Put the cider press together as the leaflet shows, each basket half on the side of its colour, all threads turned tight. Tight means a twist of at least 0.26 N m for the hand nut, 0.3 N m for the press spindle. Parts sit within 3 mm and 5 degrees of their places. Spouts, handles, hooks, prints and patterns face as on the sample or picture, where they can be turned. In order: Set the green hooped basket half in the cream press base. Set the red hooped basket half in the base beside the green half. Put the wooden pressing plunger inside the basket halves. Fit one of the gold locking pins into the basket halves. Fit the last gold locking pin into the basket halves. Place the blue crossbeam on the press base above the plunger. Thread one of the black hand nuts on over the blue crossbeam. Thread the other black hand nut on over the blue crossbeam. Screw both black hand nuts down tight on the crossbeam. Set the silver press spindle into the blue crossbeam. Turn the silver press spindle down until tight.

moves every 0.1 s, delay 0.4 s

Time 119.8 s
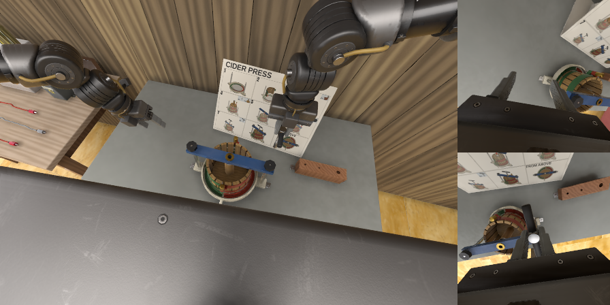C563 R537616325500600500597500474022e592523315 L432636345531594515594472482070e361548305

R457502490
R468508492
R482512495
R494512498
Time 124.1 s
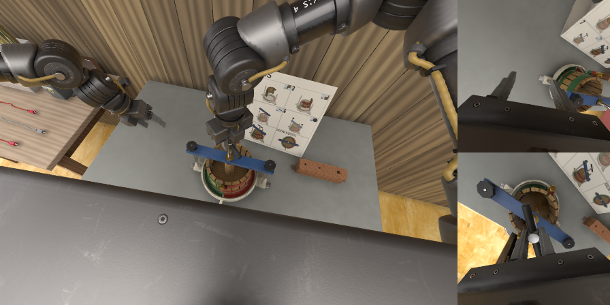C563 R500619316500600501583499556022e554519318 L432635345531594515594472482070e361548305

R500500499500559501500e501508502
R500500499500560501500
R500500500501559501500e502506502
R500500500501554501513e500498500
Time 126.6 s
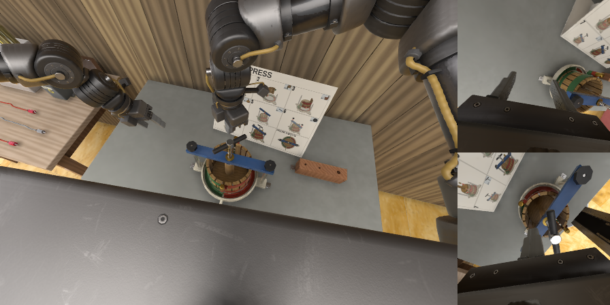C563 R500617327500600500549500413000e556523319 L432635344531594515594472482070e361548305

R522501480
R519500470e517496499
R509500463e504496499
R496500462e489497499
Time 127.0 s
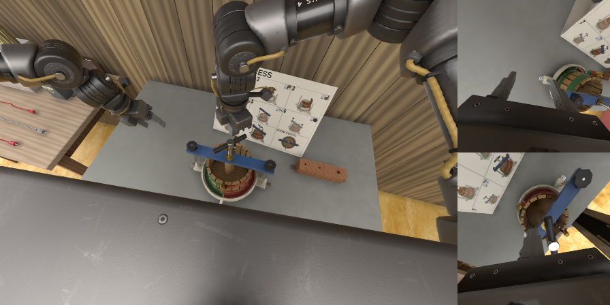C563 R504619326500600501549500413000e560525320 L432635345531594515594471482070e361548305

R480501468
R469501476
R463501490
R462500503
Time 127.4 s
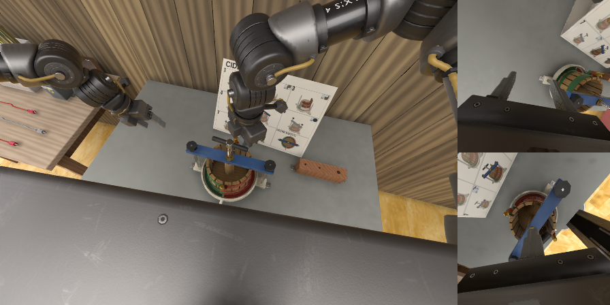C563 R511619315500600501549501413000e566524320 L432635345531594515594472482070e361548305

R467500518
R476501529
R490501536
R503501538
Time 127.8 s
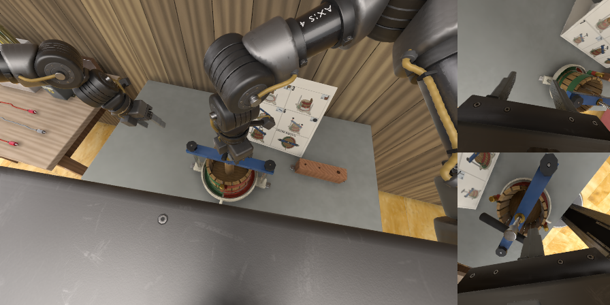C563 R502619305500600501549500413000e553524319 L432635345531594515594472482070e361548305

R518501534
R529500526e527495503
R537500512
R539500498500500500500
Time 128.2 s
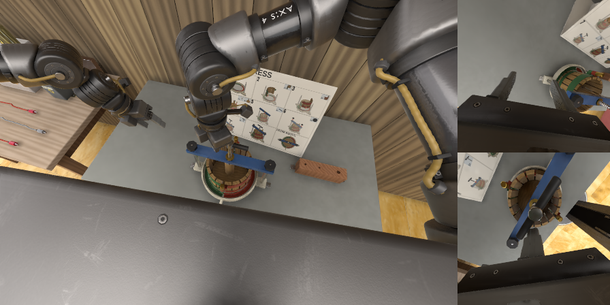C563 R490620315501600500549500413000e546526318 L432635345531594515594472482070e361548305

R535501483
R527501472
R513501464
R499500461
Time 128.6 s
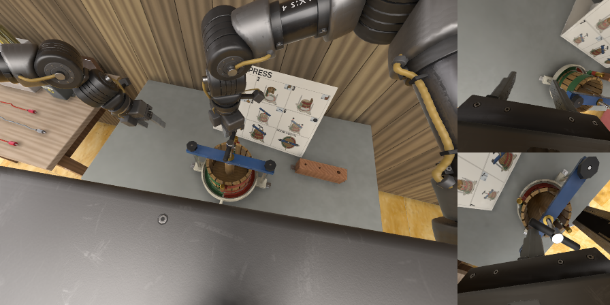C563 R500620326500600500549500413000e556525319 L432635345531594515594471482070e361548305

R484500465
R472500473e466499498
R463501486e461499497
R461501499
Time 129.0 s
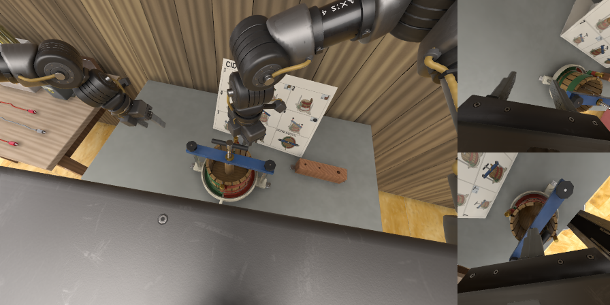C563 R511620318500600500549500413000e566524320 L432635345531594515594472482070e361548305

R465501514
R473501526
R487500535
R500500539
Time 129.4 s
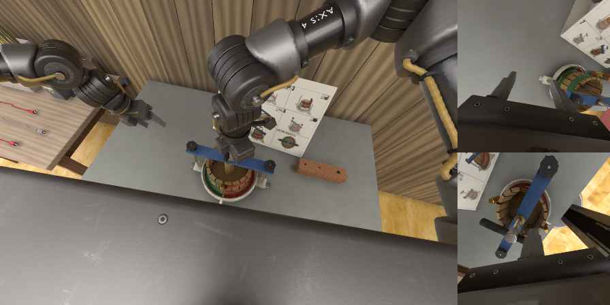C563 R503620306500600500549500413000e554524319 L432635345531594515594472482070e361548305

R513500535
R523501528
R527501517
R525500508
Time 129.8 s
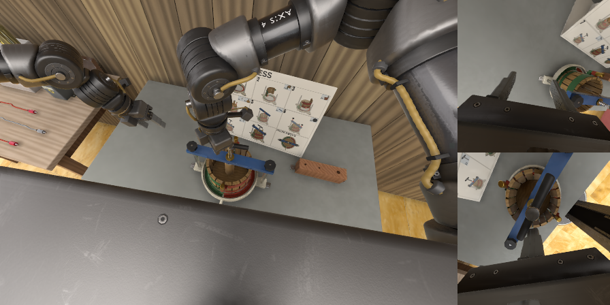C563 R491621314501600500549499413000e546526318 L432636345531594515594472482070e361548305

R519500502
R512500500
R506500499
hold
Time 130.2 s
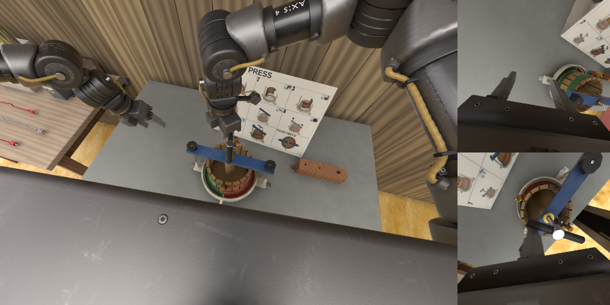C563 R496621325500600500549500413000e553526319 L432636345531594515594472482070e361548305

hold
hold
R504500498e503496499
R509500496
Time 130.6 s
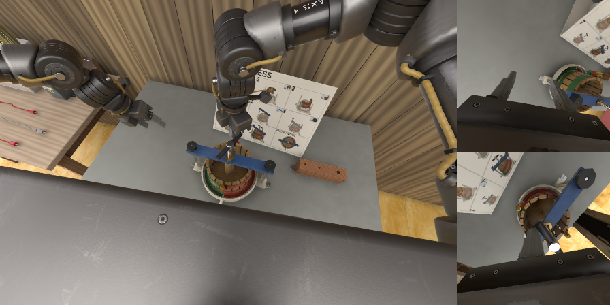C563 R503621326500600500549500413000e558526320 L432636345531594515594472482070e361548305

R514501491
R517501486
R517501477
R513500469
R502500464
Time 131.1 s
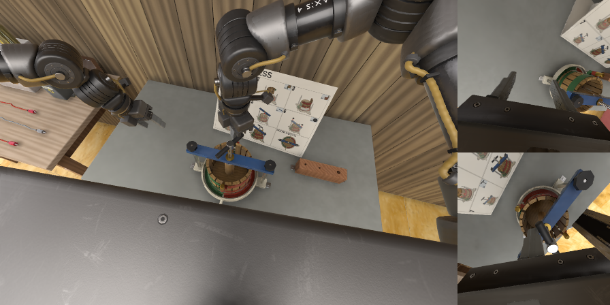C563 R505621326500600500549500413000e560525320 L432635345531594515594472482070e361548305

R490500464
R477501470
R468501480e466500498
R463501494e463500496
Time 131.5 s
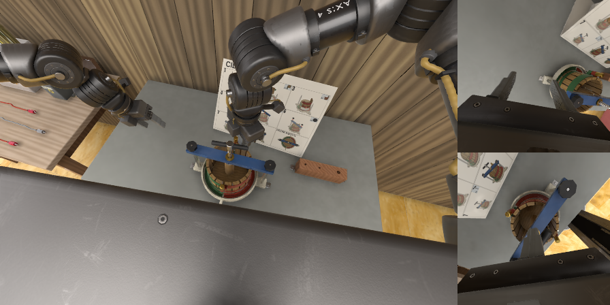C563 R511621317500600500549500413000e565525320 L432635345531594515594472482070e361548305

R463500507
R469500520
R479501529
R492501535
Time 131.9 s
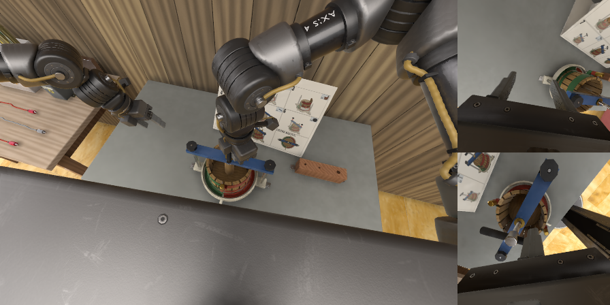C563 R503622305500600500549500413000e556525320 L432635345531594515594472482070e361548305

R504501537
R518500533
R527500525
R535501512
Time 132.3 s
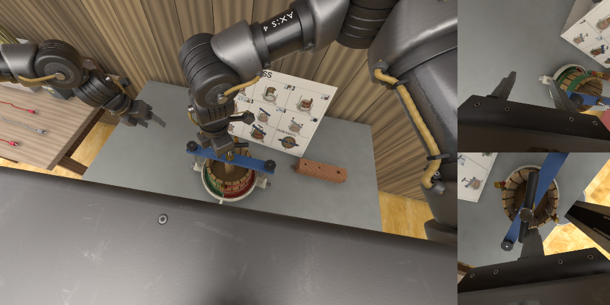C563 R491622312501600500549499413000e546526318 L432635345531594515594472482070e361548305

R538501500e534494502
R535500486
R528500475
R515501467
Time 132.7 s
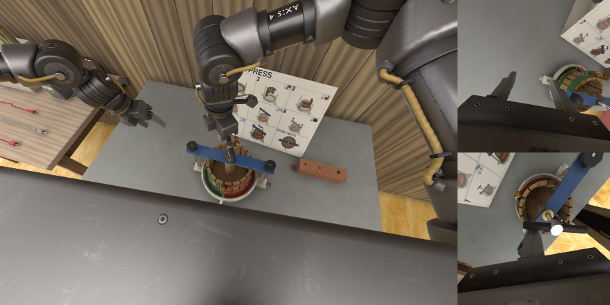C563 R494622324500600500549499413000e551526319 L432635345531594515594472482070e361548305

R504501463
R489501464
R477500470
R468500480
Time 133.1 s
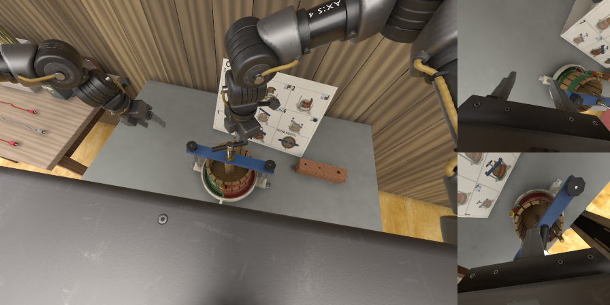C563 R509623321500600500549500413000e563525320 L432635345531594515594472482070e361548305

R464500492
R465501506e469501496
R470501517e476500496
R479500522
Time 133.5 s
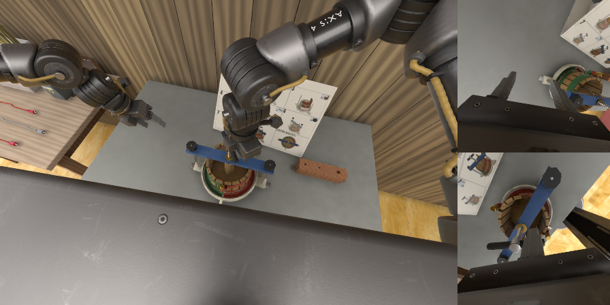C563 R507623307500600500549500413000e559525320 L432635345531594515594472482070e361548305

R487500521
R494500517
R497500513
R498500509
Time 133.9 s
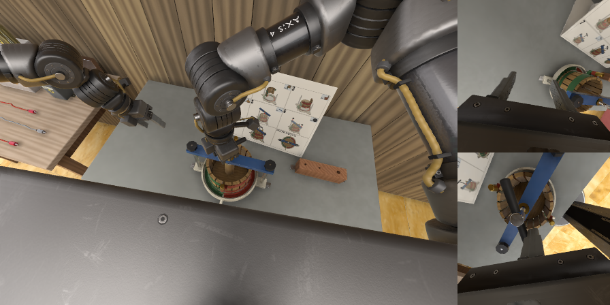C563 R493623308501600500549500413000e546526318 L432635345531594515594472482070e361548305

hold
R499500506
hold
hold
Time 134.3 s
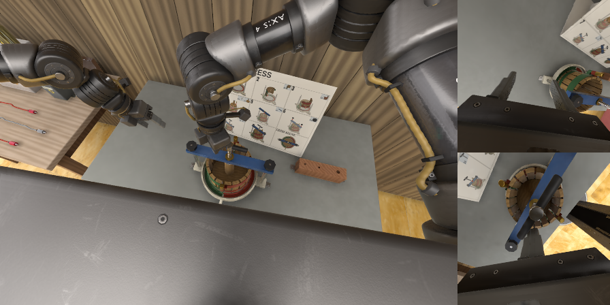C563 R490623314501600499549499413000e544527318 L432635345531594515594472482070e361548306

hold
R499500506
R499501507
R499501508
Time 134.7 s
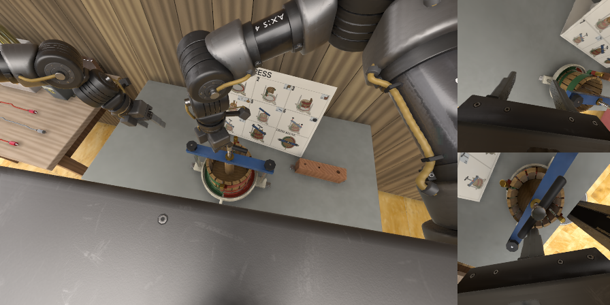C563 R490623315501600499549499413000e544527318 L432635345531594515594472482070e361548306

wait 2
R499500502502500501500
R500499498
R500495498
R501489499
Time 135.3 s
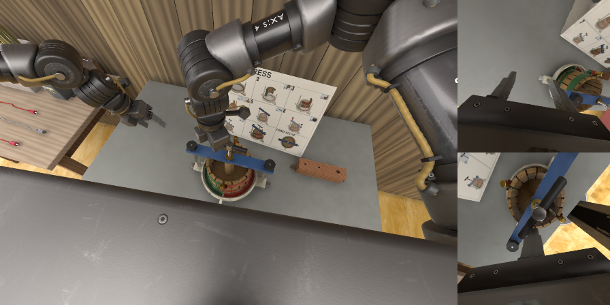C563 R489624316501600499549499413000e544527319 L432635345531594515594472482070e361548306

R504480500
R510474500501499500500
R524478502502499500500
R539485504504499500540
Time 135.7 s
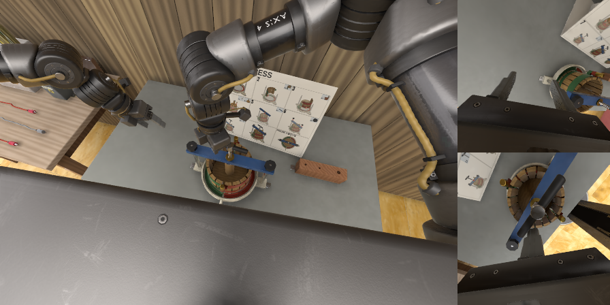C563 R490622314500600500549500413000e545526318 L432635344531594515594471482070e361548305

R550491506505498500540e544485499
R556495506506498499540e547487498
R557499508507498499540e548491497
R555502511507497499540
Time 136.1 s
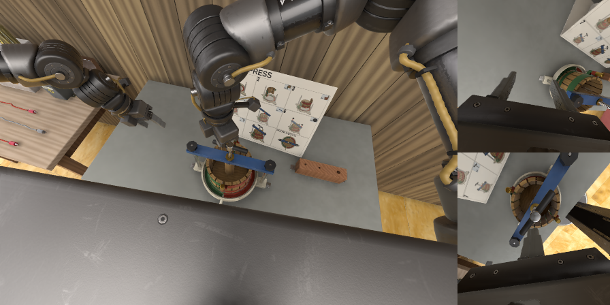C563 R494614314500600502550502413000e550520317 L432635345531594515594471482070e361548305

R552505518508497499535
R549510524508497499500
R549515525508497499500
R550519521507498499500
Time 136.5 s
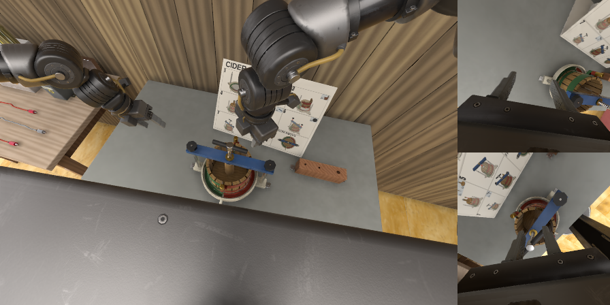C563 R518612318500599512552510415042e569515317 L432635345531594515594472482070e361548305

R550522511507498499500e544518491
R549524502507498499500
R545526495506498499500
R540526490505499499500
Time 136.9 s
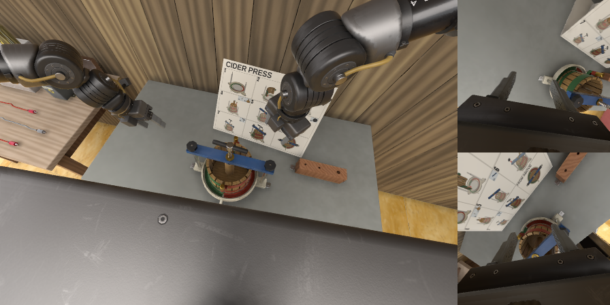C563 R536616326500598521556518419070e589518315 L432635345531594515594471482070e361548305

R532524487504499499500
R524519487
R516514490502499500500
R510510495
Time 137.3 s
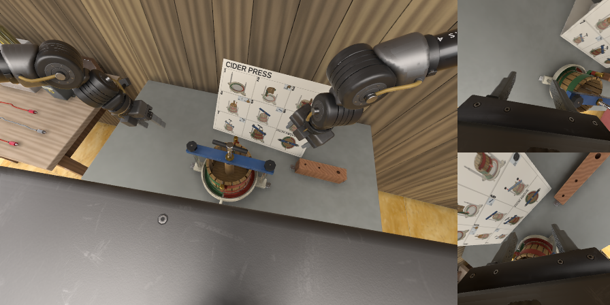C563 R558627328500595531558525423070e607527311 L432635345531594515594472482070e361548305

R505505498
R502502500
hold
hold
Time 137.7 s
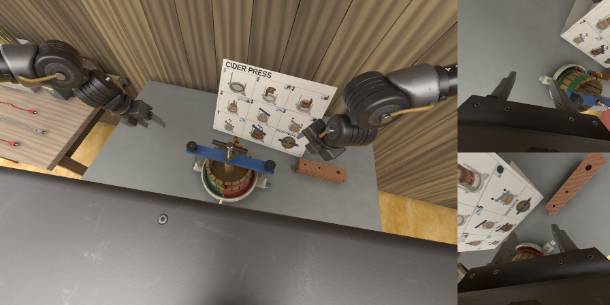C563 R567634324500594535559528424070e618536306 L432636345531594515594472482070e361548305

hold
hold
hold
hold
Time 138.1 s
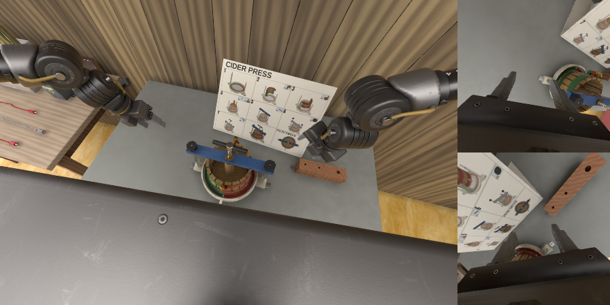C563 R568635323500594535560528425070e620538305 L432636345531594515594472482070e361548305

hold
hold
hold
hold
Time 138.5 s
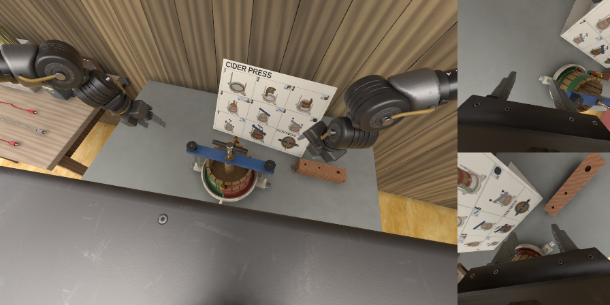C563 R568635323500594535559528425070e620538305 L432636345531594515594472482070e361548305

hold
hold
hold
hold
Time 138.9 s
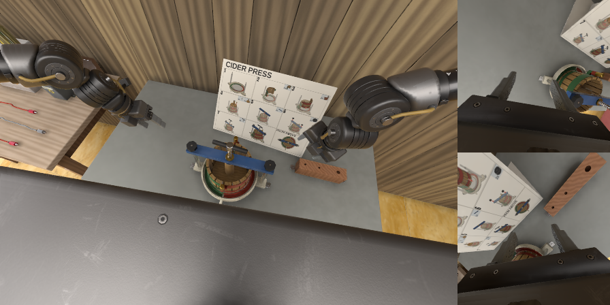C563 R568635323500594535559528425070e620538305 L432636345531594515594472482070e361548305

done
